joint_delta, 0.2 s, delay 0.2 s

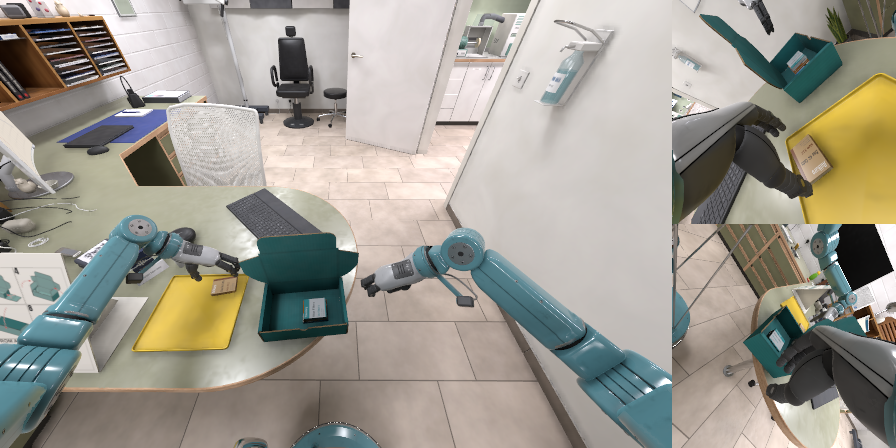R joints 35 36 -39 109 72 -71 -59, 431 -109 873, 24 10 -97, -13 99 7, 30, tips 15 24 124, 21 69 126, 4 69 125. L joints 36 38 -14 69 77 -84 -83, 505 348 820, 7 1 -100, -21 98 -1, 87, tips 15 4 124, 21 -97 125, 4 -98 126. Torso joints 316. Base. Camera 148 1 1375, 72 1 -70, 1 -100 0

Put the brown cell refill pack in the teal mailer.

R500500500499501500499501t500500500i500500500m500500500 L508494495487491507492501t500500500i500500500m500500500 B500500500
